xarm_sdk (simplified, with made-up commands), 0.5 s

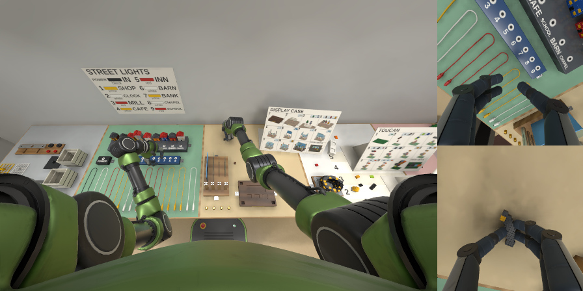R 692 -64 17, -3 -2 -100, -88 -48 3, 10, tips 0 -14 146, 12 14 147, -12 14 147. L 450 340 152, 0 0 -100, 74 -67 0, 24, tips 0 21 146, 12 -20 147, -12 -20 147. Base. Head 0 59. Camera 100 1 890, 51 0 -86, 0 -100 0
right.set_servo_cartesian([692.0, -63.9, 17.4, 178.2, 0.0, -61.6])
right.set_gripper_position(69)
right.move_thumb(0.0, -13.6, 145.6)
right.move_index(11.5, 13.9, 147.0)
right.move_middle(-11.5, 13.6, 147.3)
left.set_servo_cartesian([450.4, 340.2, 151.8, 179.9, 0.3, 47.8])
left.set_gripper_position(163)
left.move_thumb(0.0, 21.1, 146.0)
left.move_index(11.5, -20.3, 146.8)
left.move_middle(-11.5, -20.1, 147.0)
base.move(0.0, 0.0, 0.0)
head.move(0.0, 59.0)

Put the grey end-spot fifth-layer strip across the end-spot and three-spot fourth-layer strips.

right.set_servo_cartesian([685.8, -73.9, 90.2, 177.8, 0.0, -61.6])
right.set_gripper_position(0)
right.move_thumb(0.0, -9.6, 143.9)
right.move_index(11.5, 9.3, 145.7)
right.move_middle(-11.5, 8.3, 145.8)
left.set_servo_cartesian([451.5, 340.1, 151.5, 180.0, 0.3, 47.8])
left.set_gripper_position(164)
left.move_thumb(0.0, 20.5, 145.9)
left.move_index(11.5, -19.8, 146.7)
left.move_middle(-11.5, -20.4, 146.8)
base.move(0.0, 0.1, 0.0)
